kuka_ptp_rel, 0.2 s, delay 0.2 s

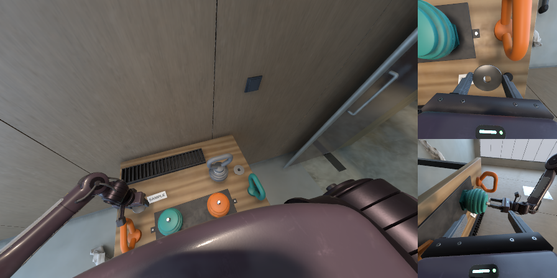R joints -12 52 -78 103 22 27 89, 175 -14 137, 44 87 -20, -10 27 96, 94. L joints 24 51 -52 100 -75 -38 109, 368 247 102, 0 0 -100, 18 98 0, 66. Torso joints 925. Base. Camera 124 -23 822, 57 -19 -80, -31 -95 0

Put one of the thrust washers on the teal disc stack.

R: PTP_REL {A1 3.51, A2 8.01, A3 0.17, A4 6.18, A5 -5.54, A6 -3.55, A7 -2.10}
L: PTP_REL {A1 4.80, A2 -0.40, A3 -6.74, A4 5.61, A5 -2.13, A6 -0.18, A7 9.39}
L: GRIP(56.5)
